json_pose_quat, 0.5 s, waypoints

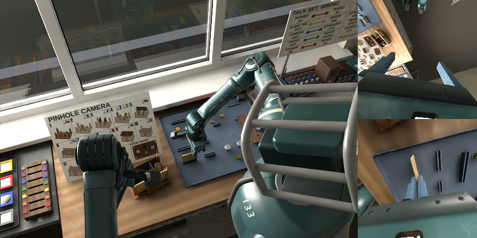R 345 -354 70, 1 0 -100, 59 -81 0, 5. L 390 146 566, 0 0 -100, 0 100 0, 110. Base. Camera 171 393 1226, 19 -60 -77, -96 -28 -2
{"right": {"position": [0.345, -0.354, 0.070], "rotation": [0.000, 0.951, 0.308, 0.006], "gripper": 0.005}, "left": {"position": [0.390, 0.146, 0.566], "rotation": [0.000, -0.001, 1.000, 0.000], "gripper": 0.110}, "base": [0.000, 0.000, 0.000]}

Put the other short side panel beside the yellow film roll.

{"right": {"position": [0.345, -0.354, 0.085], "rotation": [0.001, 0.952, 0.305, 0.006], "gripper": 0.000}, "left": {"position": [0.390, 0.147, 0.566]}}
